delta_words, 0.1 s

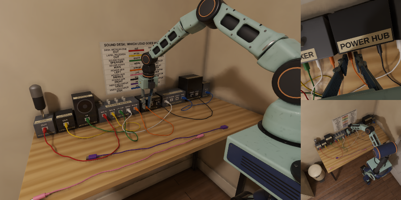R -31 379 896, -9 98 15, 87 1 48, 22. Base. Camera 437, -1 36 93, 100 2 0

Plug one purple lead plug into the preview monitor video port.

R right 9 up 24 near 9 cw 2 open 8
